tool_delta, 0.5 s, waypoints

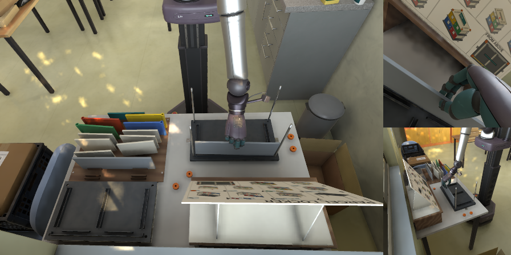R 136 775 462, -4 100 0, -3 0 -100, 3, tips 15 38 125, 24 56 126, 7 55 125, -10 43 56, -22 42 51. Base. Camera 917, -5 82 57, 100 6 0

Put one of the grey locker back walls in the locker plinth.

R500490502496499498497t500514495i499494498m499492496r500500500l500500500 B500500500
